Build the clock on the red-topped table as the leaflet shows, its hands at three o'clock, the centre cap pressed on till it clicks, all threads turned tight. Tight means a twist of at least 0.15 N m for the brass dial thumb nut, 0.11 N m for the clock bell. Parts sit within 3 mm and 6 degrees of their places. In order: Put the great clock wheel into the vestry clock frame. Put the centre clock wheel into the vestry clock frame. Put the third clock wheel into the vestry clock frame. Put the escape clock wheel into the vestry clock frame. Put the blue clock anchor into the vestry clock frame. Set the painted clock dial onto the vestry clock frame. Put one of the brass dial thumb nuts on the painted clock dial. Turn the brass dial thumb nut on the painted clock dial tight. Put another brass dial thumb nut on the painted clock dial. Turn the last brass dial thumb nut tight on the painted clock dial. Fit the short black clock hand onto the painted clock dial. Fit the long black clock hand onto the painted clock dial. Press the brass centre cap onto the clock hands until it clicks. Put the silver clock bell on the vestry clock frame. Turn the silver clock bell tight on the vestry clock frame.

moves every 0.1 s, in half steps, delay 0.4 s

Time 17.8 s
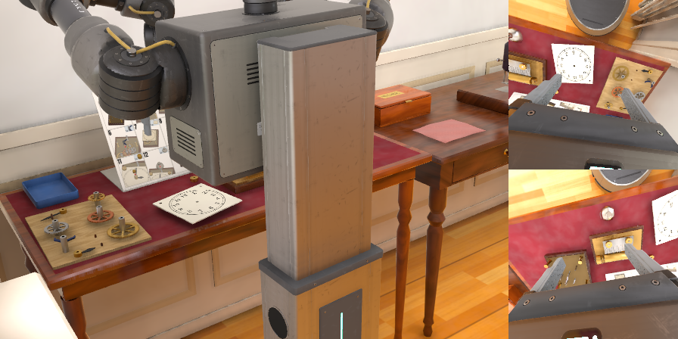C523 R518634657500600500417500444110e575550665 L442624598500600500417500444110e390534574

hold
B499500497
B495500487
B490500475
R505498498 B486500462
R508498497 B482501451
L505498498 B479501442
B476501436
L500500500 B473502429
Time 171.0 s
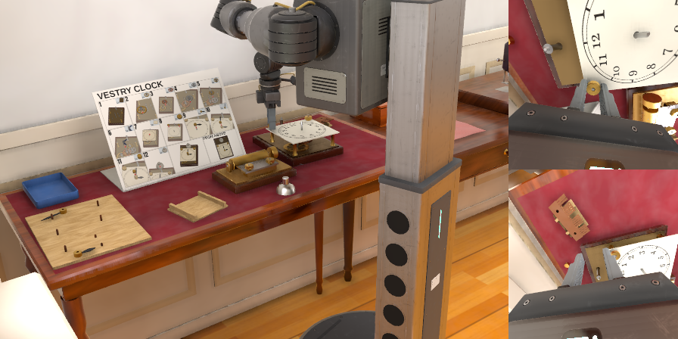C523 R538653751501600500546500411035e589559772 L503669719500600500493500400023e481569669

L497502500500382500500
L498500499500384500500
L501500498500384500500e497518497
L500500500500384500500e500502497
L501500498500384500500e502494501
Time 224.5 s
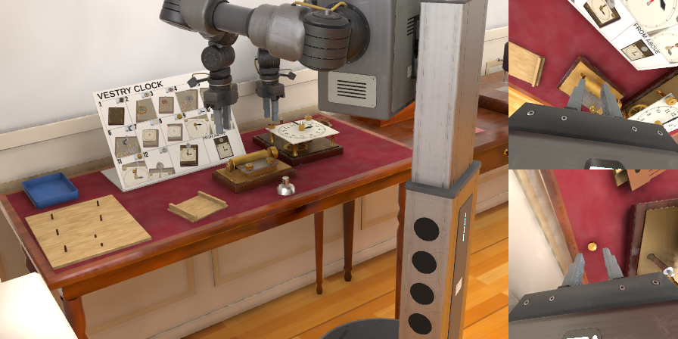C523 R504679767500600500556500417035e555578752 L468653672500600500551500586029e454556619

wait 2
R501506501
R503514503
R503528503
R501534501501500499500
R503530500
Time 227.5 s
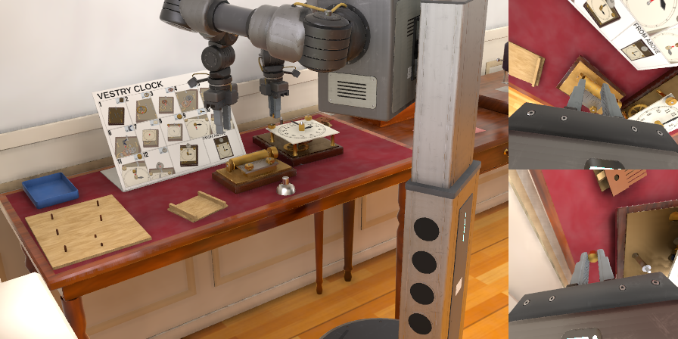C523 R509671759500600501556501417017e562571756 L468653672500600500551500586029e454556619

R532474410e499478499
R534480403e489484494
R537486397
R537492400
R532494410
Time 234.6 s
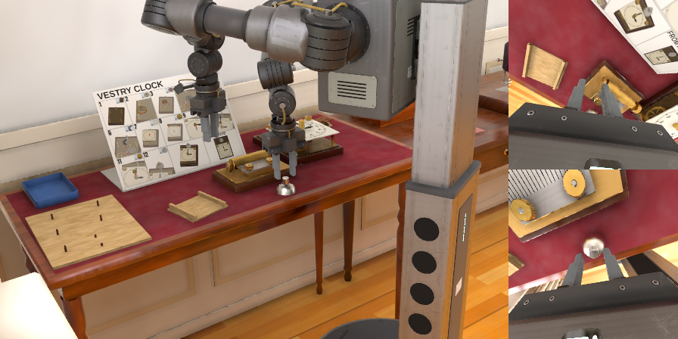C523 R511679639501600500591499541036e511581692 L460653657500600500551500586029e445555605

R500500500500500500464
R500500500
hold
hold
hold
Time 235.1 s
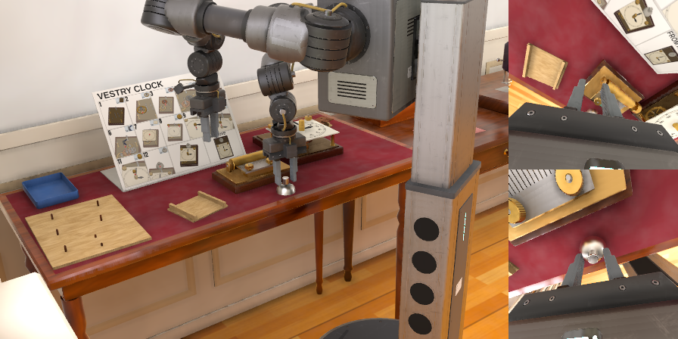C523 R511681639501600500591499541036e512583692 L460653657500600500551500586029e445555605

hold
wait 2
R500486500
R500470500500498500500
R500442506500496500500
R501420513500494500500
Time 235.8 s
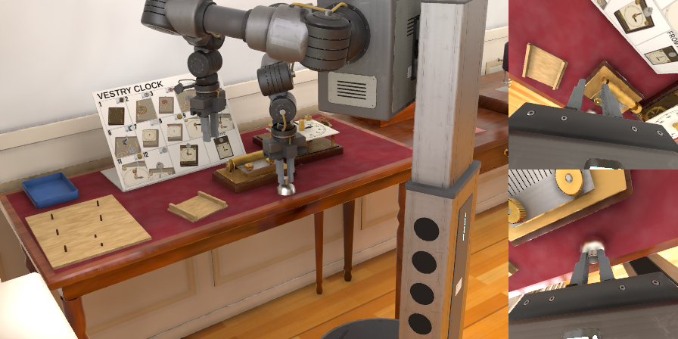C523 R511681639501600500591499541018e512583692 L460653657500600500551500586029e445555605

R501408528500486500500
R502408544500476500500
R500418564500464500500e523418559
R502430581500456500500
R501448595500448500500
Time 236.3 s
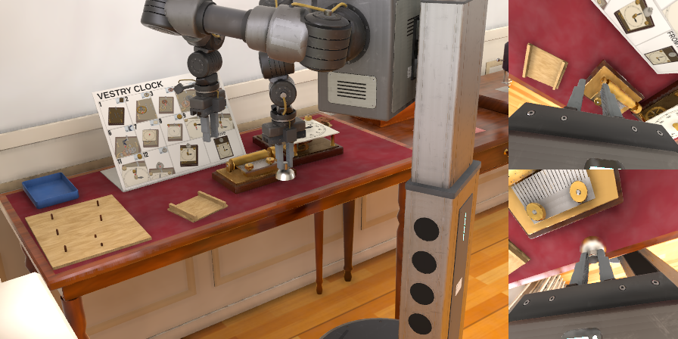C523 R511666642500600500589500546018e512571696 L460653657500600500551500586029e445555605

R501464606501442499500
R502478611501440499500
R502488613500438500500
R502496613500438500500
R501498616500436500500
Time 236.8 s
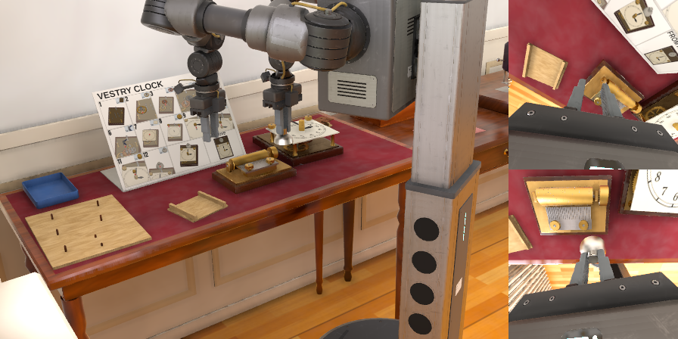C523 R511650663500600500563500577018e521554717 L460653657500600500551500586029e445555605

R502498613500438500500e572488570
R501500616503436500500e571486562
R500500615501436501500e570490555
R502498613500438500500
R502498613500438500500
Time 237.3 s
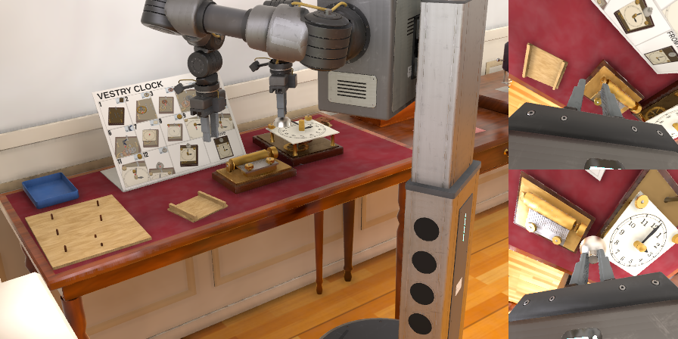C523 R512648692500600500513500599018e539551739 L460653657500600500551500586029e445555605

R502502613503436500500
R502508611503438500500
R501516601501442501500
R501528577500456500500
R501538552500472500500
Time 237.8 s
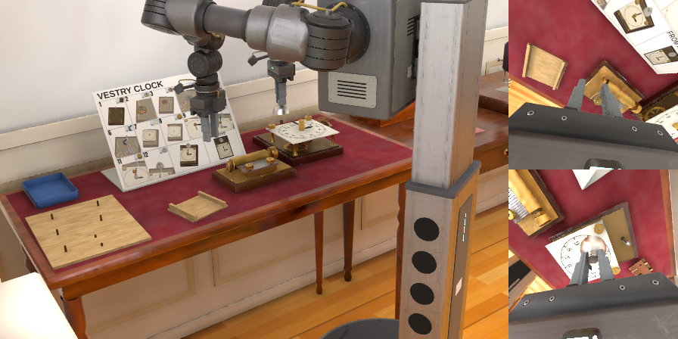C523 R512648722500600500459500591018e557549751 L460653657500600500551500586029e445555605

R500538524503486500500
R500532506
R499516499
hold
hold
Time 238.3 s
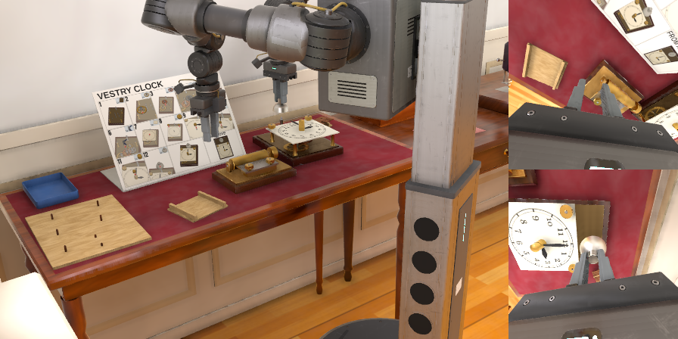C523 R512656740500600500431500572018e562554755 L460653657500600500551500586029e445555605

hold
R500502500
R500504500e500498500
R501508501e500498500
R501508501
R501510499
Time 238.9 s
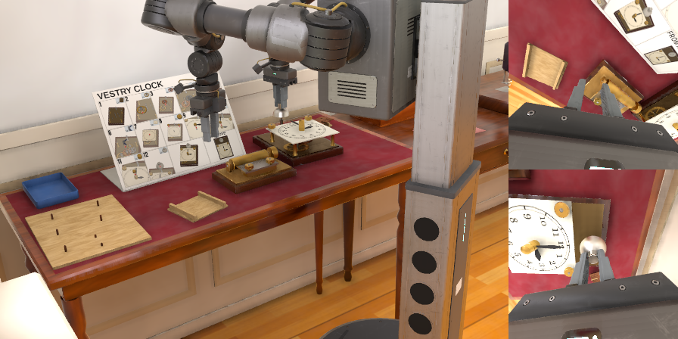C523 R512658740500600501431499572018e561555755 L460653657500600500551500586029e445555605

R501510499
R500510500
R500510500
R499510499
R499510499e504516504
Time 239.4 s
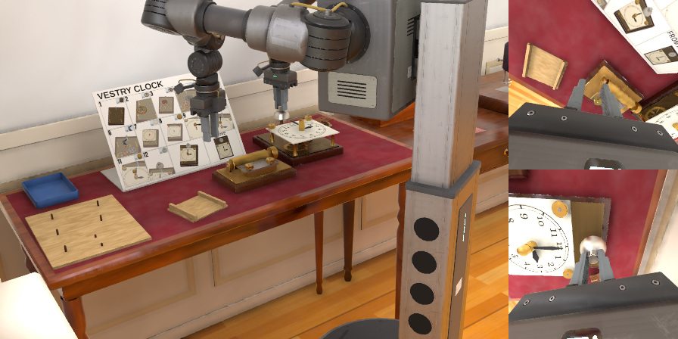C523 R512661740500600501431499572018e561556755 L460653657500600500551500586029e445555605

R500510500e504522504
R503510500497500500500e508518506
R500510500e501514501
R500510500500500500500e501512501
R500510500e496506498
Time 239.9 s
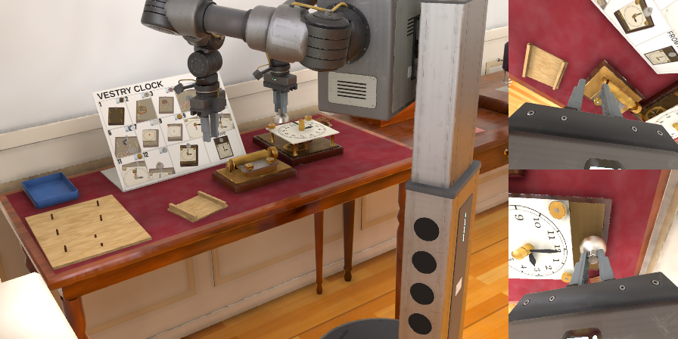C523 R512663740500600501431499572018e560559755 L460653657500600500551500586029e445555605

R501510499e496504498
R500508500e496504498
R501508499e501510501
R500504500e500506500
hold
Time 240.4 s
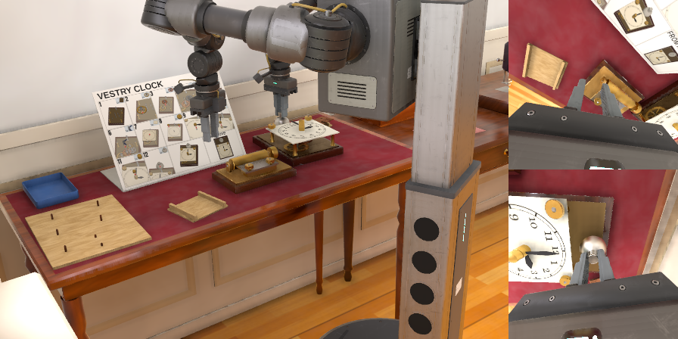C523 R512666740500600500431500572018e561562755 L460653657500600500551500586029e445555605

R500498500
hold
hold
hold
hold
hold
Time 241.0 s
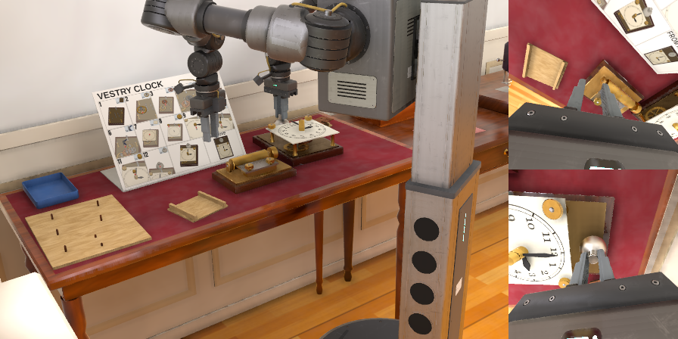C523 R512668740500600500431500572018e560564755 L460653657500600500551500586029e445555605

R500498500500542500500
R500498500500584500500
R500498500500606500500
R500498500499608501500
R500498500499606501500
R500498500500606500500
R500498500500608500500e503514503
R500498500500608500500
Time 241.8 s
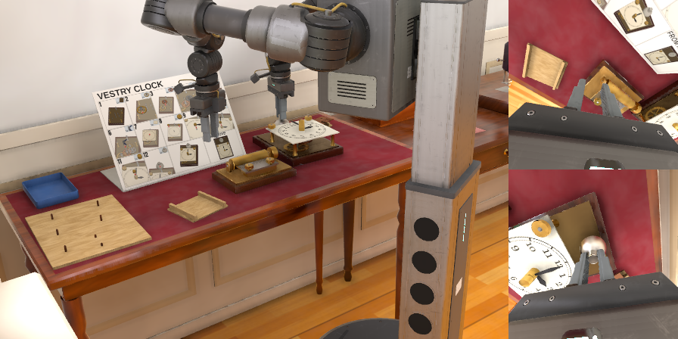C523 R512668740500600500481500598018e562568756 L460653657500600500551500586029e445555605

R500498500500606500500
R500498500500608500500
R500498500501606501500e507512502
R500498500501608501500
R500498500500608500500e503508500
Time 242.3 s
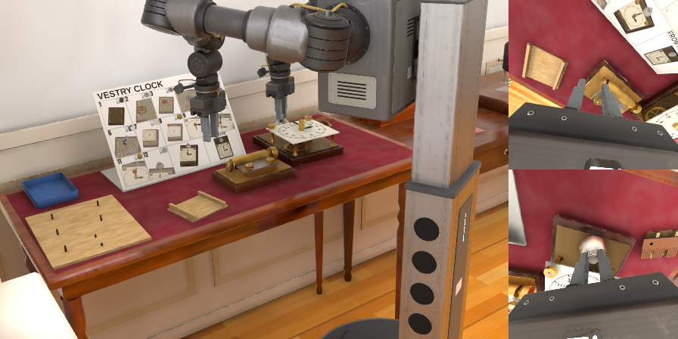C523 R512668740500600500561500579018e564571757 L460653657500600500551500586029e445555604

R500498500499606501500e497496500
R500498500499608501500
R500498500500608500500
R500498500500608500500e500494500
R501498501500606500500
